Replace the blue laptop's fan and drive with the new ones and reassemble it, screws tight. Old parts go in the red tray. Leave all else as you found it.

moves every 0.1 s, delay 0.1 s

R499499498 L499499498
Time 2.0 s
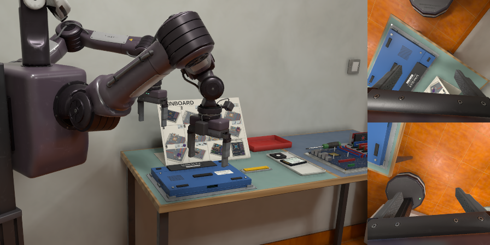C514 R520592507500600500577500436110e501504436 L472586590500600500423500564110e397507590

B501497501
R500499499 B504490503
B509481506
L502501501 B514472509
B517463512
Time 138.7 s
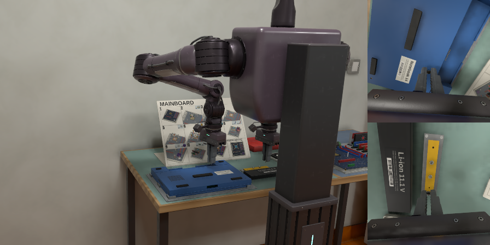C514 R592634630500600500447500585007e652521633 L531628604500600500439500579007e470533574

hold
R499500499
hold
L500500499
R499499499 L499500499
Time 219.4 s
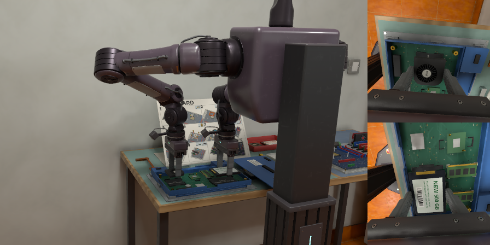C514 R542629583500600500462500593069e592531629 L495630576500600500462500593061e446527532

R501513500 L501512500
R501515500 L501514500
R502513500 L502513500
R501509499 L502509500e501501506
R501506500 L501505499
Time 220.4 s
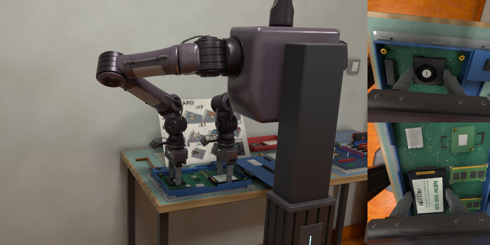C514 R542637583501600500462500593069e591536627 L495639577500600500462500593061e447530535

R500505499
R500504499500501501500 L501501499
hold
hold
hold
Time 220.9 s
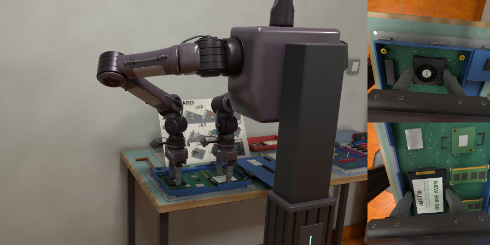C514 R542638583500600500463500593069e591537627 L495639577500600499462501593061e447530535

R502501499500500499510 L501500499501500500515
R502500499500500499507
R502499499 L501499499
hold
R501499499
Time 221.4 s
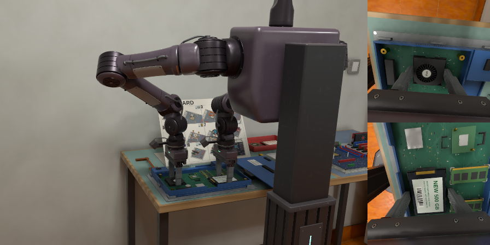C514 R542639583500600500463500593079e591537627 L495639577500600500462500593071e447530535

R501498499 L502498499
R501490500 L501491500
R503481502501499500460 L499483500
R510474511501494500460 L491475499
R517472521500489500466 L480471497
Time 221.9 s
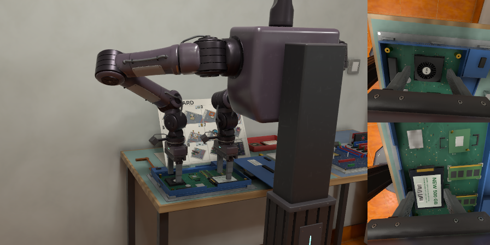C514 R542633584500600500461500592055e592534628 L494634576500600500462500593076e447528533

R525482531500483500500 L468480496
R531494537499478500500e539478514 L458492495
R532499541499476500500e541479511 L453497495
R532499542500477500500e541481508 L453499495
R532499541500477500500e539484505 L456500495
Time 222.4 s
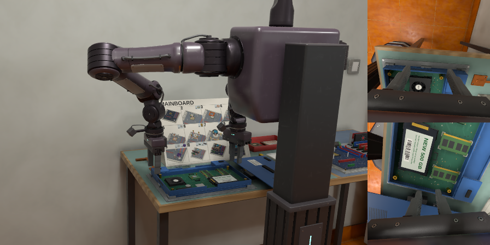C514 R556626604500600500430500571028e610522636 L473626574500600500462500593076e445523516

R532500540500477500500e536486502 L462500495
R533500541500477500500e533486499 L472499496
R533500541500477500500e534493497 L482499497
R532499541501476500500e538501495 L492499499
R532499541501476500500e536504494 Le499497504
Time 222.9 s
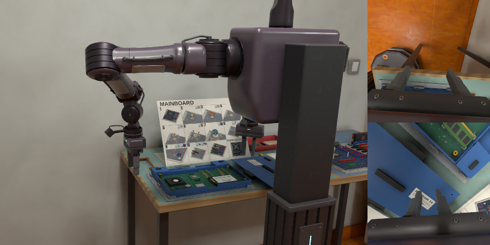C514 R573626628500600500406500535028e631515637 L456627571500600500462500593076e446522507

R533499541500477500500e531503493
R533500541500477500500e525503493 L501499500
R532500540500476500500e519503494
R531499539500476500500e516504494 Le500500503
R529501537501479500500e512503496
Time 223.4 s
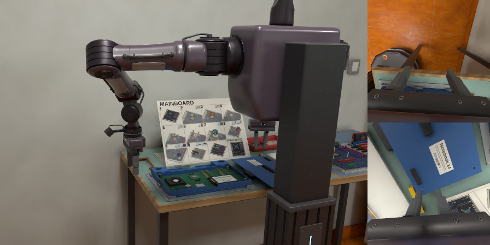C514 R592626654500600500401500486028e650516633 L456627572500600500462500593076e446520508

R525504530500482500500
R514509518500489500500
R504514505
R500509499
hold
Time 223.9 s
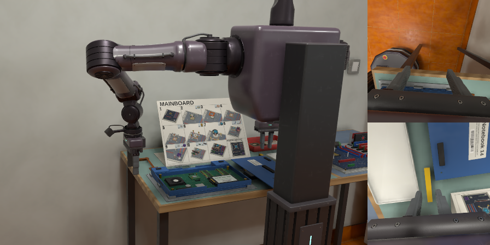C514 R598631663500600499405500469028e651518633 L456627571500600500462500593076e446521507

hold
hold
R501505499
R501511499
R501516499
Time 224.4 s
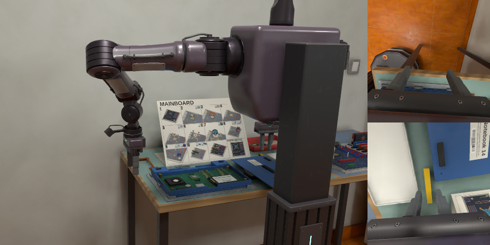C514 R598633663500600500405500469028e651519633 L456627571500600500462500593076e446521507

R501518500
R502516499
R502511499
R501506500
R501503500
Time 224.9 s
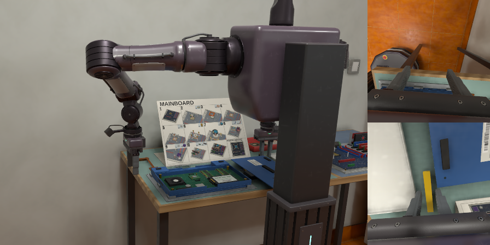C514 R598641663500600500405500469028e648524634 L456627571500600500462500593076e446521507

R500501499
hold
hold
R501499499500500500472
hold
hold
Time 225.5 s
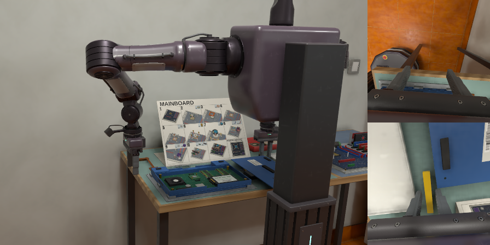C514 R598642663500600500405500469028e647524634 L456627571500600500462500593076e446521507

R501500499
hold
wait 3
R501491499
R500480498
R496469493
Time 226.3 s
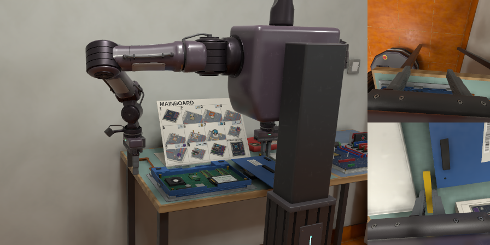C514 R598640663500600500405500469013e648523634 L456627571500600500462500593076e446521507

R490465485
R480474473500499500500e499487501
R473487463e490495504
R470495459500499500500e483500506
R469499458500499500500
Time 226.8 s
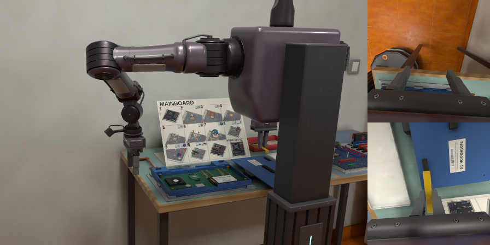C514 R588626649500600500405500468013e648517634 L456627571500600500462500593076e446521507

R470500458500499500500
R470500458
R470500458499499501500
R470500458499498501500
R470500459
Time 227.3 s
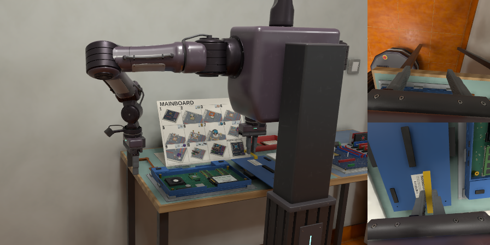C514 R572626625500600500406500466013e633521637 L456627571500600500462500593076e446521507

R470500459500499500500e459507503
R470499458500499500500
R470499459
R471500459500499500500
R471500459
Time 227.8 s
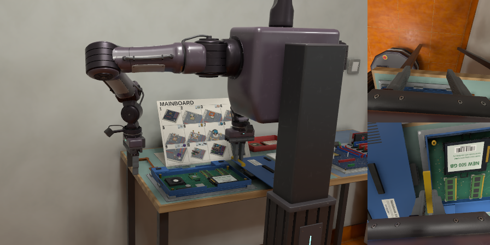C514 R556626604500600500406500465013e614525637 L456627571500600500462500593076e446521507

R472499460500499501500
R475500464
R484503476500499500500
R492505488
R498504496
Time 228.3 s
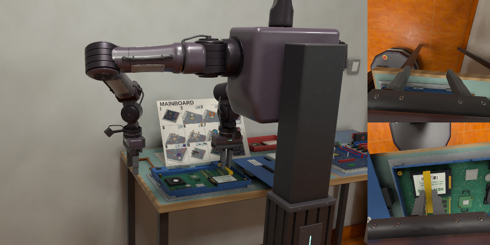C514 R543627584500600500407500463013e594531630 L456627571500600500462500593076e446521507

hold
hold
R501499499
R501500499
R501506499
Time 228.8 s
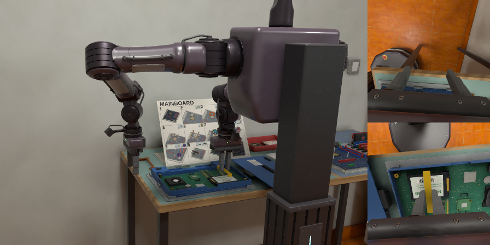C514 R542628583500600500407500463013e592532629 L456627571500600500462500593076e446521507

R502512499
R502514500
R501513500
R501509499
R501506500
